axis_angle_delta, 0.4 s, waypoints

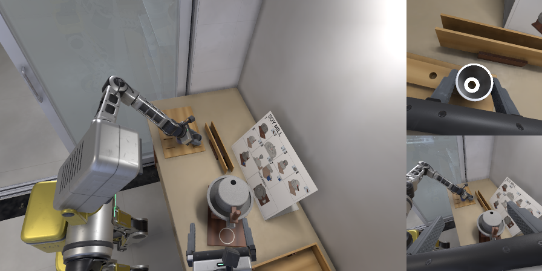R 382 -150 568, 16 89 -42, 97 -7 21, 110. L 451 440 57, 68 13 -72, 18 -98 0, 57. Base. Camera 259 -297 1162, 17 55 -81, 98 -14 11

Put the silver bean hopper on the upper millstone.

right position: 0.0 0.0 0.0
left position: 0.7 -2.7 4.0; rotation: -0.13 0.01 -0.99 3.8; gripper: 4.7
base: 0.0 0.0 0.0
